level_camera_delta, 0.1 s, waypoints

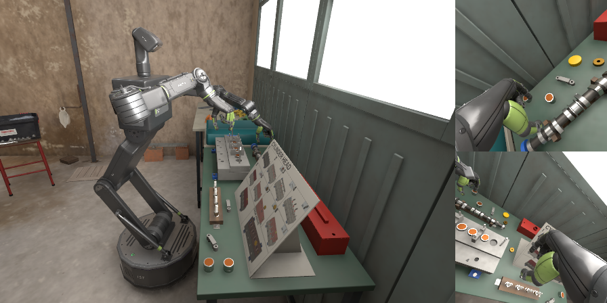R -7 292 915, 1 100 -1, 100 -1 -6, 25, tips 15 19 124, 15 75 126, 7 43 74, -10 41 65, -21 39 59. L 234 474 1249, 3 100 -1, -99 3 10, 34, tips 15 -13 124, 15 -80 125, 6 -44 74, -10 -40 66, -21 -39 60. Base. Camera 1403, 1 40 92, 100 -3 0

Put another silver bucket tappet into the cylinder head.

R485497473500495500501t500500500i500500500m500500500r500499500l500500500 L518519484501507502501t500500500i500500500m500500500r500500499l500500500 B500501500
